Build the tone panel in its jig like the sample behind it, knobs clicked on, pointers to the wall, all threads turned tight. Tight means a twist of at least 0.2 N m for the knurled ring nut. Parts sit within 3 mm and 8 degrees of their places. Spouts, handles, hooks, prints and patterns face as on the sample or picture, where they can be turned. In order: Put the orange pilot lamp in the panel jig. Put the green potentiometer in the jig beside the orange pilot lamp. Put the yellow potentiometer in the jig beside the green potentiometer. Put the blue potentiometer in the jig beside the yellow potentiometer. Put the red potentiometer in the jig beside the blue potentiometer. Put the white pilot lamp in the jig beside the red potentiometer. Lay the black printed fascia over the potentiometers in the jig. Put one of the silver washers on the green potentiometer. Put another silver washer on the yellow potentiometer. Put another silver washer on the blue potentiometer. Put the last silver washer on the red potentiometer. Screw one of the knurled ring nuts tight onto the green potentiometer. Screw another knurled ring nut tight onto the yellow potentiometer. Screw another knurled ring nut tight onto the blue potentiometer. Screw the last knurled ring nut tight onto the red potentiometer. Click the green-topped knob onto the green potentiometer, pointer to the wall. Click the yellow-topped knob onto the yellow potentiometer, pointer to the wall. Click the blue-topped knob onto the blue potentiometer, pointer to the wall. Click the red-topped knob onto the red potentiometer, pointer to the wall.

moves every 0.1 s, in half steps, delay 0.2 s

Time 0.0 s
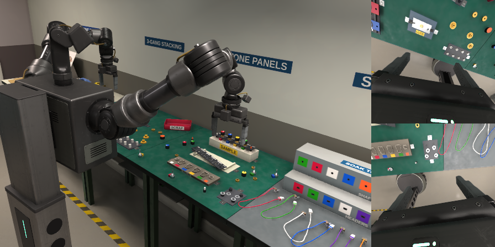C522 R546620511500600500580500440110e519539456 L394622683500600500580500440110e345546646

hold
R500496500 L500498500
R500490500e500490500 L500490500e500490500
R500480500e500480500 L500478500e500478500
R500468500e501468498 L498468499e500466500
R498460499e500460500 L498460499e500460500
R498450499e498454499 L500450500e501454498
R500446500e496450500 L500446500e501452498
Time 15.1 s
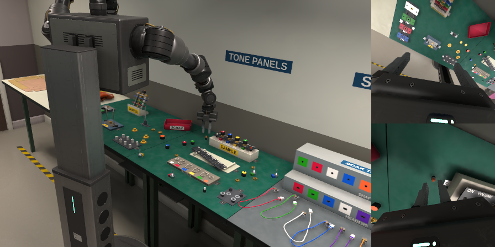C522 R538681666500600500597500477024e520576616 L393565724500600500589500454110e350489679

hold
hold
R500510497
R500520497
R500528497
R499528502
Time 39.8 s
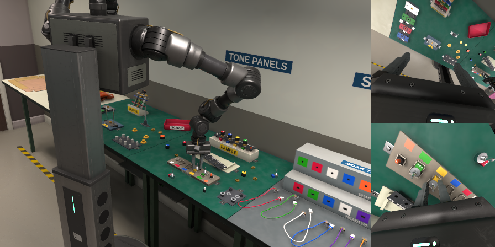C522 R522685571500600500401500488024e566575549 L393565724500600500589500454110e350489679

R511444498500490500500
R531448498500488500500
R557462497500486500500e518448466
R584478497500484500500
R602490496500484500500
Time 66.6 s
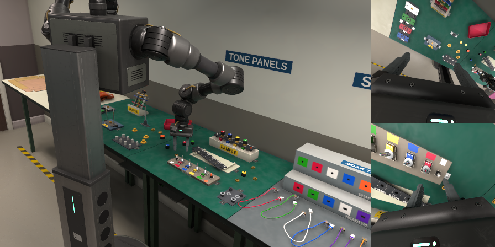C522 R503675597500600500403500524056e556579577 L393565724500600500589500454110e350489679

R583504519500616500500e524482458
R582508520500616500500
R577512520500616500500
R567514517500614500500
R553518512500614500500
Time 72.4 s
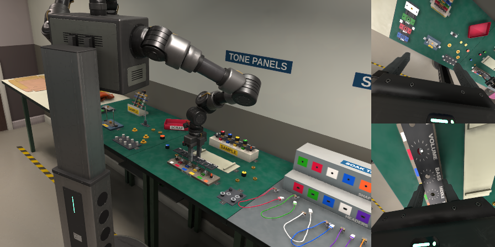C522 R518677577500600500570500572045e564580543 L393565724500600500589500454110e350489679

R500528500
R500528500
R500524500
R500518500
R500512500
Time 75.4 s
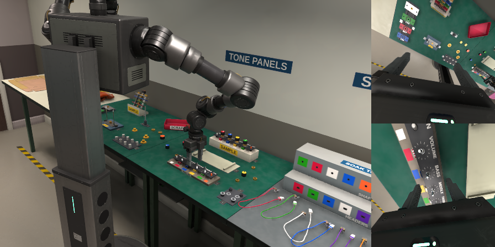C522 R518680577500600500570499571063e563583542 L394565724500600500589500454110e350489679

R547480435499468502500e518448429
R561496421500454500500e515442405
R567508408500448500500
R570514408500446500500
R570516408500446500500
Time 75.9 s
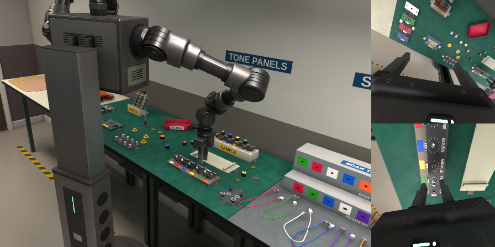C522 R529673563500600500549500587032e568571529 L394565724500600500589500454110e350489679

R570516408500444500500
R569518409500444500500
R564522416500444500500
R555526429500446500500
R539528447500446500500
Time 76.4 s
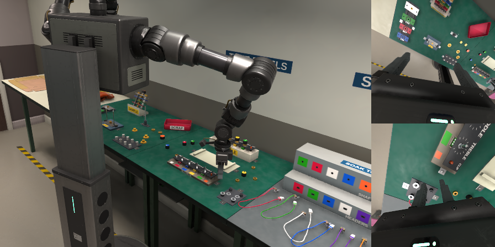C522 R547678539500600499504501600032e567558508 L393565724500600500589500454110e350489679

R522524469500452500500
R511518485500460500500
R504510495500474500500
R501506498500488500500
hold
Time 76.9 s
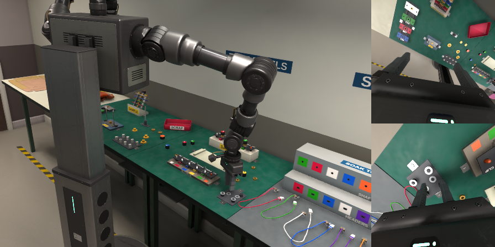C522 R555684529500600499463500593032e566557505 L394565724500600500589500454110e350489679

hold
hold
R499510502501500498500
R499520502
R498528499
R498530499
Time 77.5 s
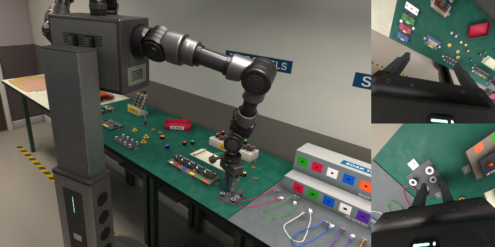C522 R554686529500600500460500592032e566559506 L393565724500600500589500454110e350489679

R500526500
R500516500
R500506500
R498502499
R500502500500500500468
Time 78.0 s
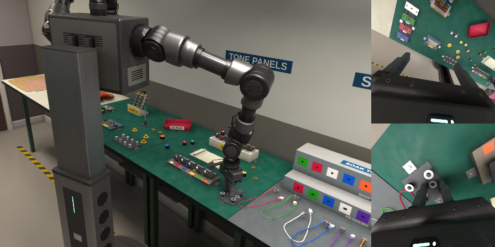C522 R555691529500600500460500592032e565563508 L394565724500600500589500454110e350489679

hold
hold
hold
hold
hold
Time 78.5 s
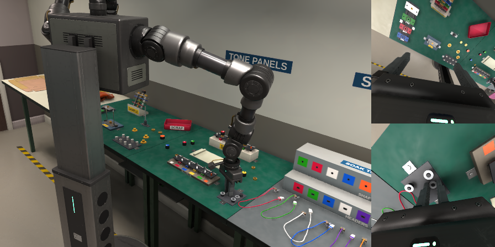C522 R554691529500600500460500592018e565563508 L393565724500600500589500454110e350489679

R500490500
R499474502
R494456508
R487444518
R472442539
R455446561
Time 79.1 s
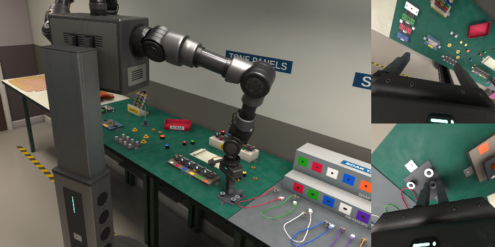C522 R554687530501600500460500592018e566559506 L394565724500600500589500454110e350489679

R443454577
R440462585e511522543
R440470585e512532558
R441476583e512538565
R447486573e506542569
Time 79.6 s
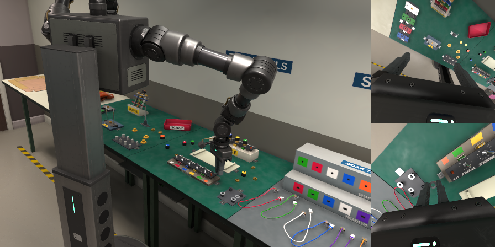C522 R543674545501600500460500592018e567558509 L393565723500600500589500454110e350489679

R457496558
R473506537
R486512519
R495510506
R497506500
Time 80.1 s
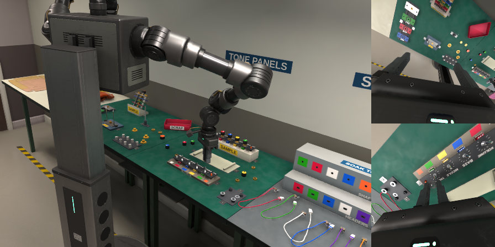C522 R531671562501600500460500592018e569567524 L393565724500600500589500454110e350489679

hold
hold
R500500500
hold
hold
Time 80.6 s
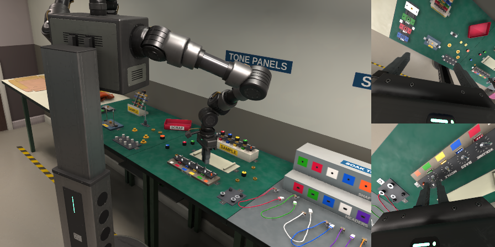C522 R530672562500600500460500592018e568568526 L393565724500600500589500454110e350489679

hold
R500512500
R500522500
R501532498
R501534498
R501534498
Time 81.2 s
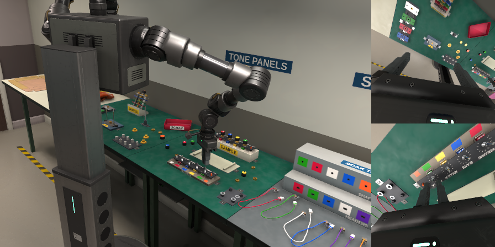C522 R530675562500600500460500592018e568570526 L393565724500600500589500454110e350489679

R500530500
R499524502
R498520499
R500514500
R500510500
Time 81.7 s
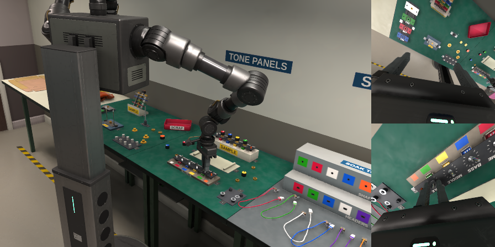C522 R531683562500600500460500592018e566574527 L394565724500600500589500454110e350489679

hold
hold
hold
R500500500500500500515
hold
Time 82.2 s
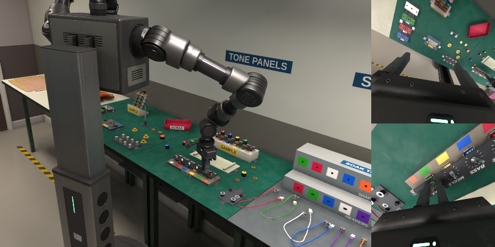C522 R530685562500600500460500592018e566575527 L394565724500600500589500454110e350489679

hold
hold
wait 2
R500486500
R500470500
R502452497
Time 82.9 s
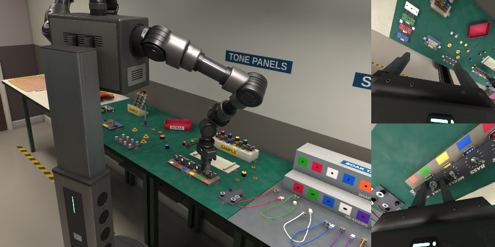C522 R531685562500600500460500592033e566575527 L393565724500600500589500454110e350489679

R508446489500502500500
R524454471500504500500
R541472454
R558492431500502500500
R569506419500502500500
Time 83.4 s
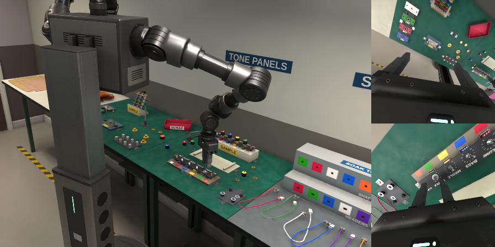C522 R532675560500600500462500592033e568568522 L393565724500600500589500454110e350489679

R576516410500504500500
R575518411
R573522414500502500500
R571526420500502500500
R558528434500504500500
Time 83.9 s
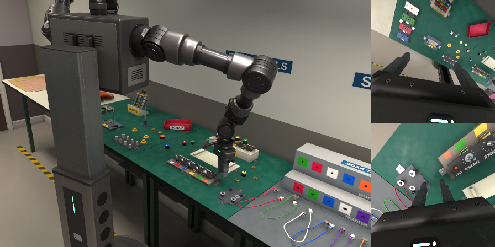C522 R550676540500600500464500593033e567555506 L394565723500600500589500454110e350489679

R544528450
R524524471
R511520485500502500500
R502512497
hold
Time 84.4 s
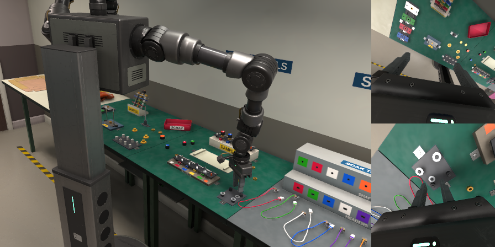C522 R563683525500600500466500594033e565554503 L394565723500600500589500454110e350489679

R500502500
hold
hold
hold
R498508499
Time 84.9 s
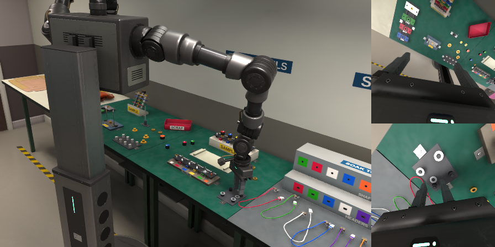C522 R563685524500600500467500594033e565555503 L393565724500600500589500454110e350489679

R497518500
R497528500
R500530500e501526518
R500524500e503518517
R500514503
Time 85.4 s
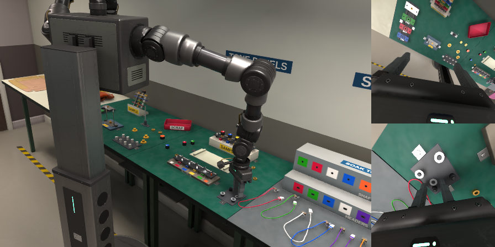C522 R563689524500600500467500594033e565558505 L393565724500600500589500454110e350489679

R500506500
R500502500
hold
hold
R500502500500500500467
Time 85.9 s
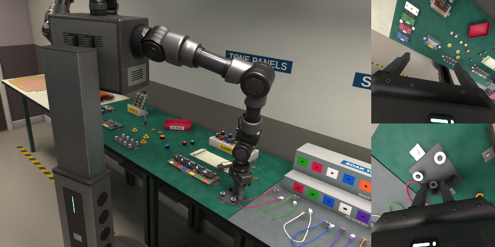C522 R563691524500600500467500594033e566561507 L393565724500600500589500454110e350489679

hold
hold
hold
hold
hold
hold
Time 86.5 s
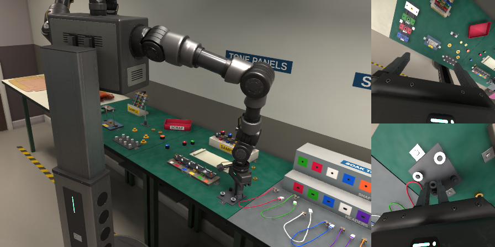C522 R563691524500600500467500594018e566561507 L393565724500600500589500454110e350489679

hold
R497488498
R494472498
R487452508
R479442522
R459444546
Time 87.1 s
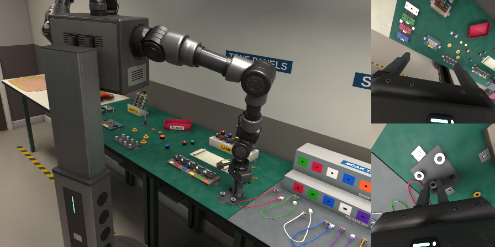C522 R562688524500600500467500594018e566559506 L394565724500600500589500454110e350489679

R442452569
R427464583
R425472586
R424476590
R421478591
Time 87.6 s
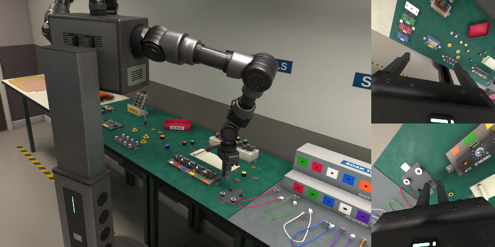C522 R549676539500600500467500594018e566554505 L393565724500600500589500454110e350489679

R421480591
R422480589e506554596
R431488581e502552603
R442496569e496546596
R456508550
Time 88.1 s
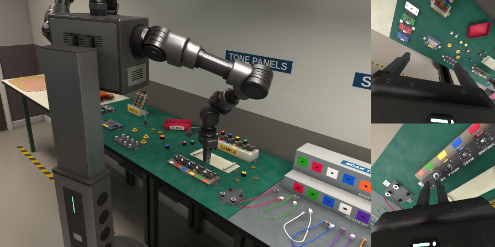C522 R529670562500600500466500594018e568566522 L393565723500600500589500454110e350489679

R474512528
R487514511
hold
R500504500
R500502500
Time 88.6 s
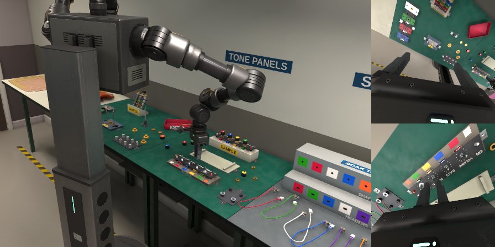C522 R521672571500600500466500594018e567575538 L393565724500600500589500454110e350489679

R500502500
hold
hold
hold
R501510498
R503522500
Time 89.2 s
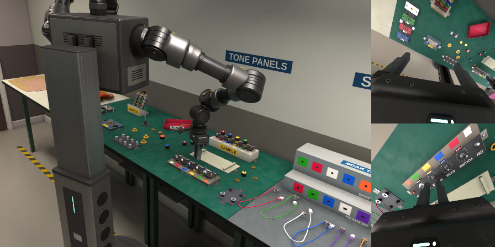C522 R521673571500600500467500594018e567575538 L393565724500600500589500454110e350489679

R502532501
R500534500
R500534500
R500530500
R500524500
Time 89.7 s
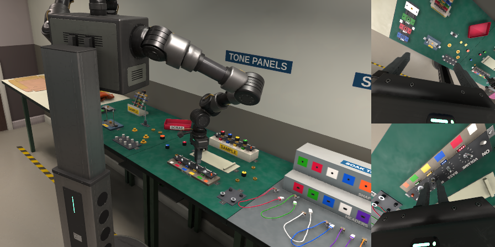C522 R522678571500600500467500594018e566578537 L393565724500600500589500454110e350489679

R500520500
R500514500
R500508500
R500504500
hold
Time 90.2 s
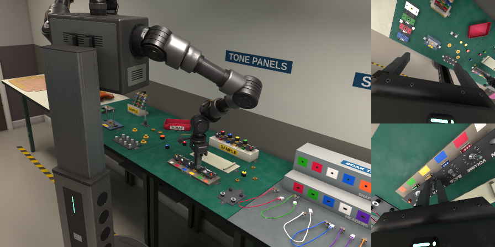C522 R522684571500600500467500594018e564581537 L393565724500600500589500454110e350489679

hold
hold
R500500500500500500515
hold
hold
hold
